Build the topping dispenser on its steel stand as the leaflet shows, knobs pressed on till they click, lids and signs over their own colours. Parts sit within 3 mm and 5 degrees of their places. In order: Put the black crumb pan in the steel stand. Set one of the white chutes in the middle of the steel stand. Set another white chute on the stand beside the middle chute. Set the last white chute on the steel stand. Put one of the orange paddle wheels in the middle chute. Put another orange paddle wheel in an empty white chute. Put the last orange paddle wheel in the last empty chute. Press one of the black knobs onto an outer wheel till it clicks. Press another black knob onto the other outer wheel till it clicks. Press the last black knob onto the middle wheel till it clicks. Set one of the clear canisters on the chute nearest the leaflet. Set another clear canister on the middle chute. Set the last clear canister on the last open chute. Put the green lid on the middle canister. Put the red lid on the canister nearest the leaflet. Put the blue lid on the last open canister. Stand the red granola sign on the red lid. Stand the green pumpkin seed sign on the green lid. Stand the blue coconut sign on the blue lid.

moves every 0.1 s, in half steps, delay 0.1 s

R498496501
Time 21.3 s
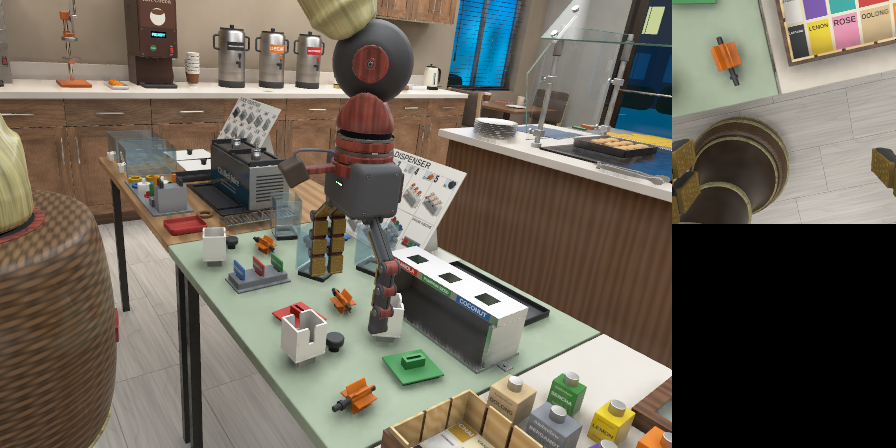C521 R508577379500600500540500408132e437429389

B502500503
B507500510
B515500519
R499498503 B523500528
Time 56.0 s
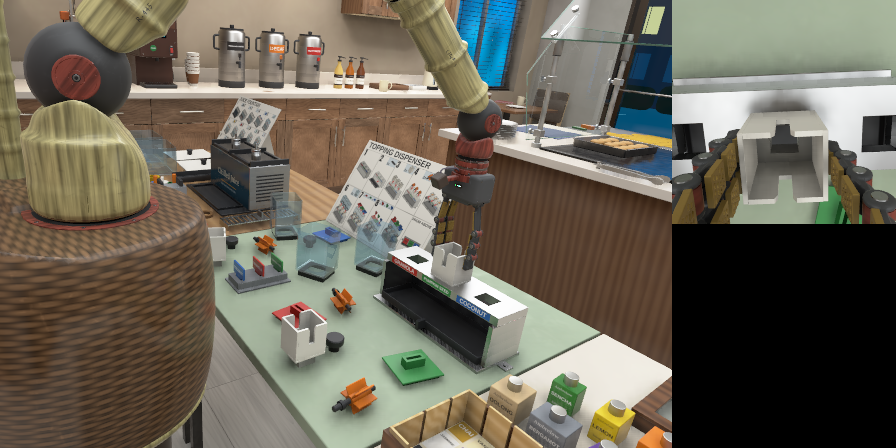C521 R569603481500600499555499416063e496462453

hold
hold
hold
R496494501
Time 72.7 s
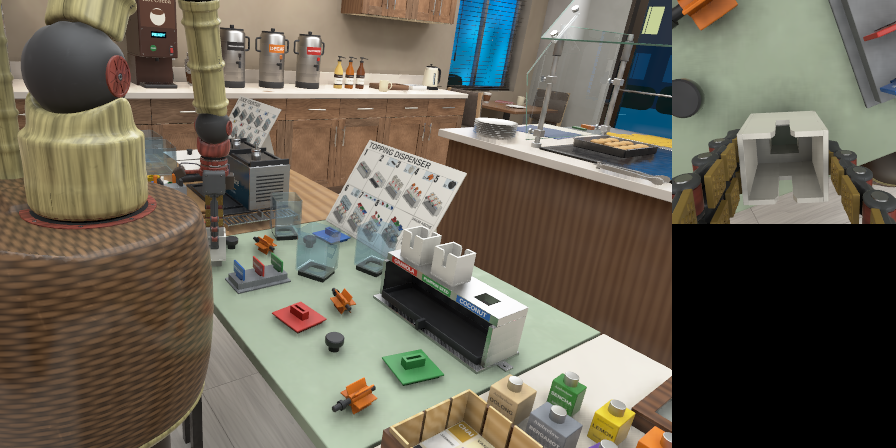C521 R431626536500600500522500402063e425458499

R502466496
R510438490
R536416475501496502500
R566416455499494503500
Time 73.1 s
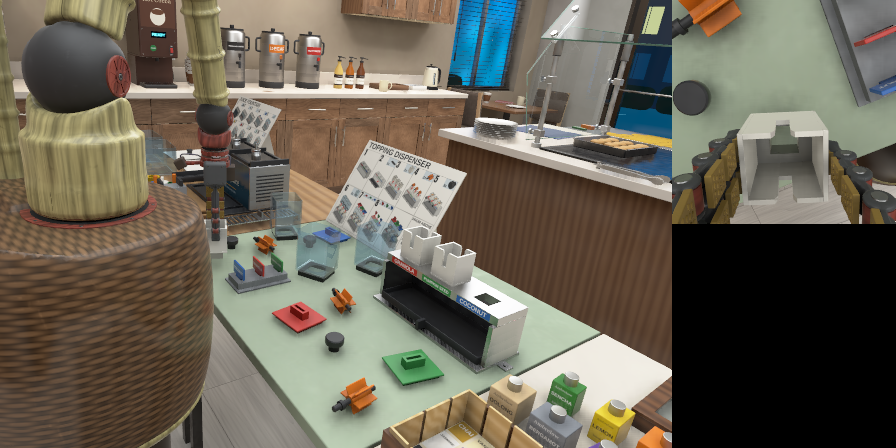C521 R432619535500600500522500402063e425454495

R594438443499494503500
R610464434499492503500
R617480430499492503500
R617480430500492500500
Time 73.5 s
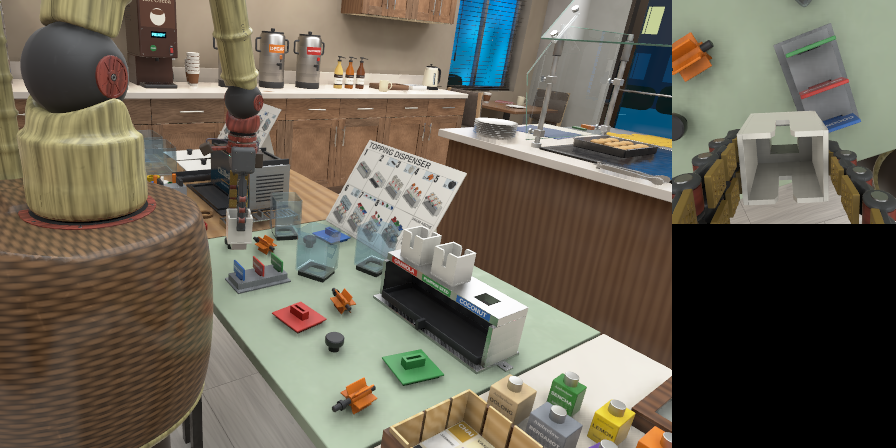C521 R452608523497600501527502404063e435443482

R615480428500492500500
R615480428500490500500
R617480427498490501500
R618480428498492501500
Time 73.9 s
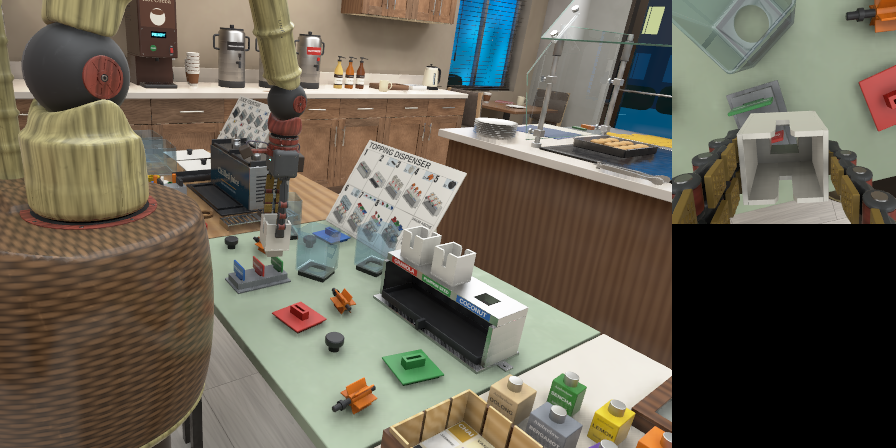C521 R475604509495600502533504406063e449441471

R618480428500492500500
R617480427500492500500
R617480427500490500500
R618480428498490501500
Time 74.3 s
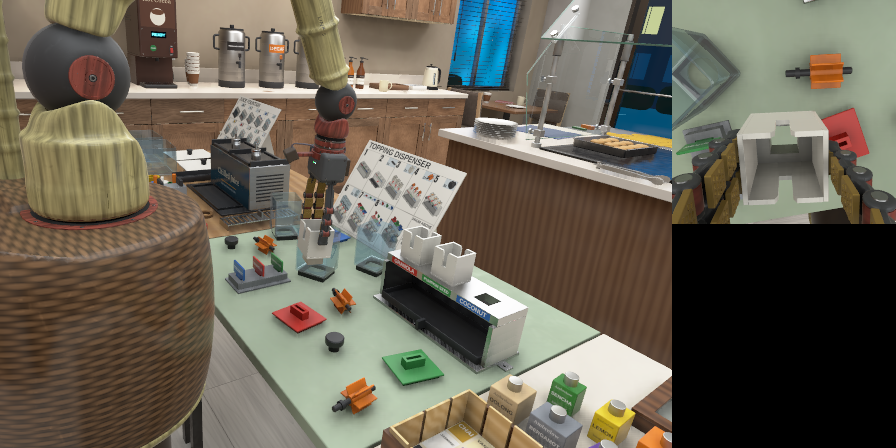C521 R499600495493600503538505408063e461440461

R618480428498492501500
R619480430498492501500
R618482428500492500500
R618480428500490500500
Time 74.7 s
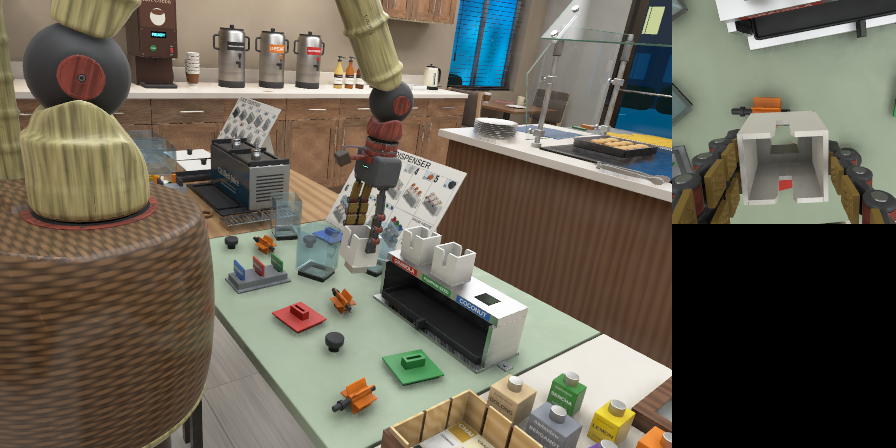C521 R523597480491600502544506410063e472442452

R617480430500490500500
R618480431500492500500
R617480430500492500500
R619480433500492500500
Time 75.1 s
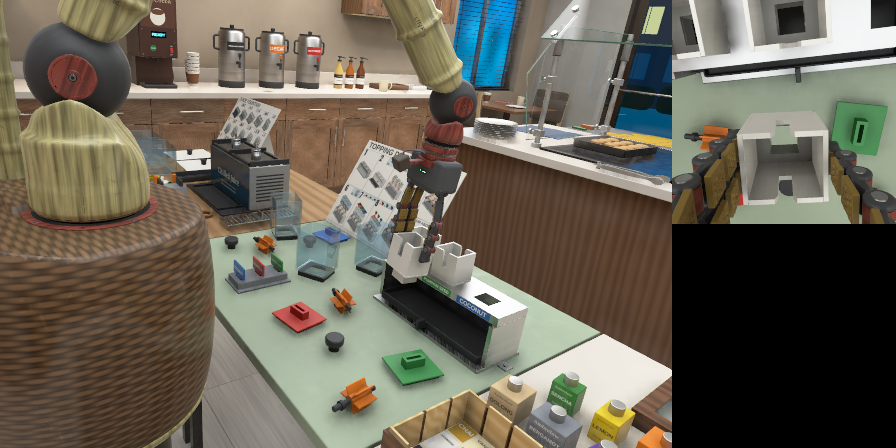C521 R547593466489599503549508413063e483447443

R624484447500492500500
R623492464500492500500
R612500493
R592506517499498498500
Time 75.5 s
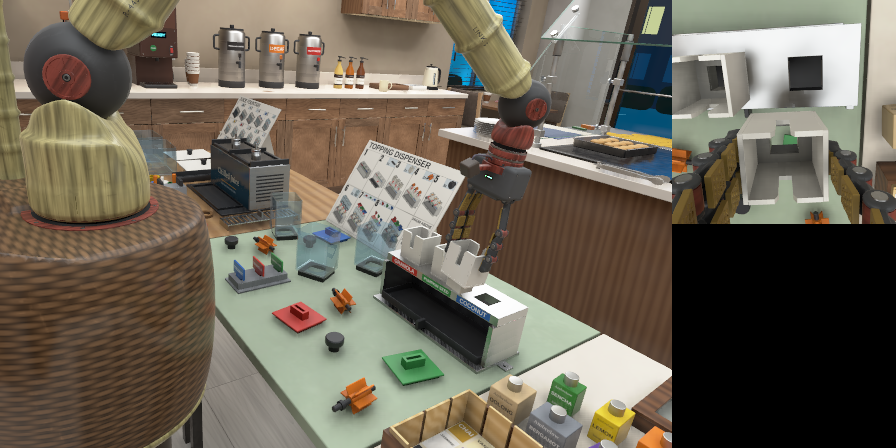C521 R572591456487599503554509416063e496456437

R559510525
R530510518
R508504509
hold
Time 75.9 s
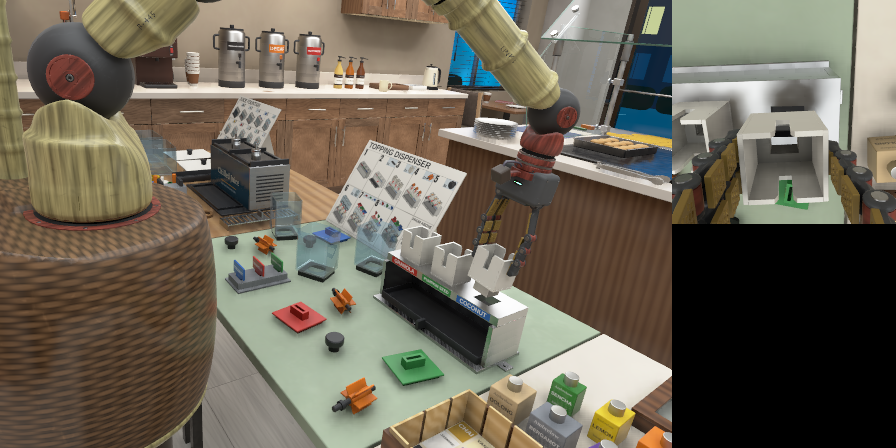C521 R583594459487599502554509416063e504467439

hold
hold
hold
hold
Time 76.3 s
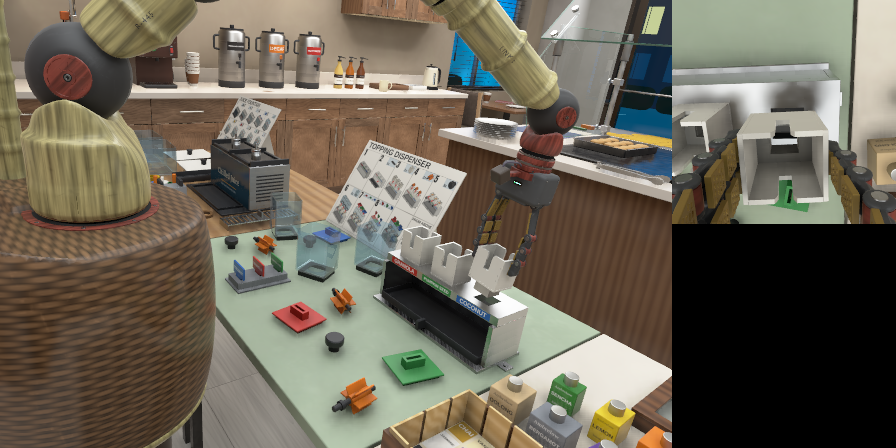C521 R584594459488599502554509416063e504467439

R496494501
R494494502
hold
hold
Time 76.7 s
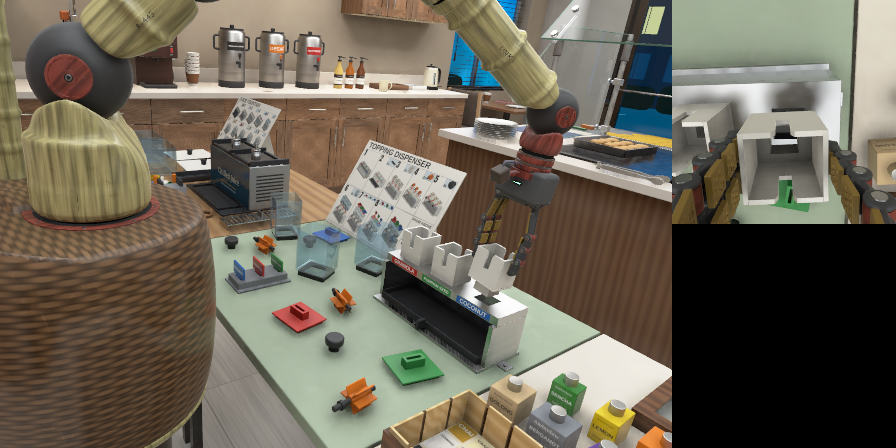C521 R584594460488599502554509416063e504467439

hold
R496498501
R497502499
R497506499
R499508498
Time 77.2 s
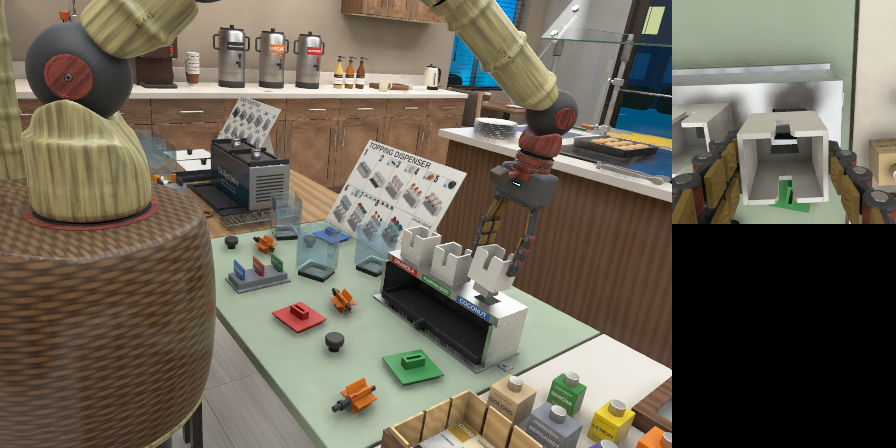C521 R583594460488599502554509416063e504467440

R499508498
R502506499
R503504498
R504504499
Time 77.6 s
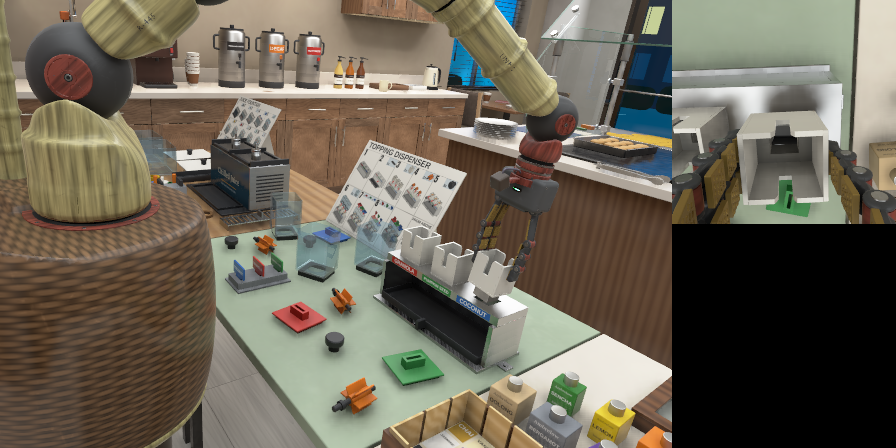C521 R584597460488599502554509416063e505469440

R504502499499500498500
R500500500499500496500
R493502500499500491500
R489500502499498488500
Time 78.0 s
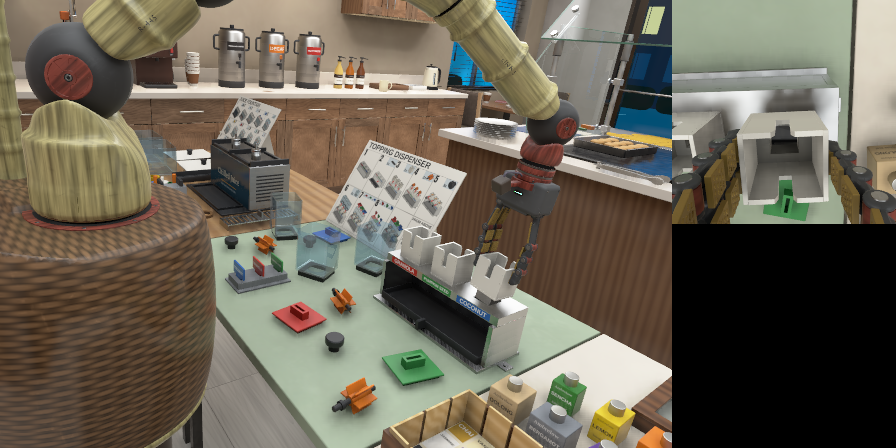C521 R585599459489599502554508416063e506471440

R489500502498498489500
R491502501497500492500
R492506503498500494500
R494508502499500496500
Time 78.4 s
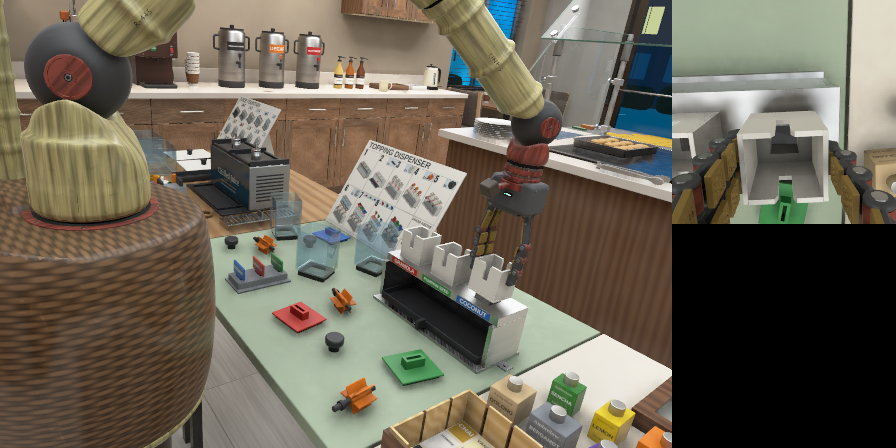C521 R584600460496600501555503417063e503467440

R493506500499500496500
R493506500499500496500
R491506501499500496500
R493508500499500496500
